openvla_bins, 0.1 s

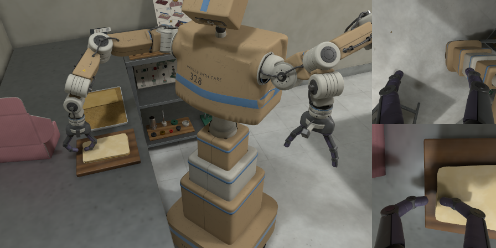R -426 112 1341, -7 81 57, 97 -8 24, 21, tips 0 -19 130, 0 18 131. L 375 87 991, 6 79 60, -77 -35 53, 126, tips 0 75 146, 0 -74 147. Base. Camera 904, -6 -80 -60

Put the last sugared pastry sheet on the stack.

125 128 127 128 127 130 49 128 126 128 128 128 128 128 128 128 128 128 128 255 128 128 128 128 128 128 128 128 128
